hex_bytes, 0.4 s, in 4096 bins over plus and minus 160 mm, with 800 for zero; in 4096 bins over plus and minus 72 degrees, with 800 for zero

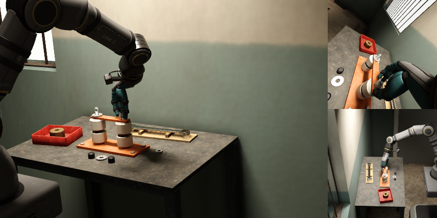R -139 411 1373, 0 100 -1, -43 1 90, 26, tips 12 20 104, 20 59 105, 5 59 105. Base. Camera 1319, -2 28 96, 100 6 0

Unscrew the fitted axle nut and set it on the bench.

8037FB7FF7FB7FBC05AE0800800800800800800800800800800800800
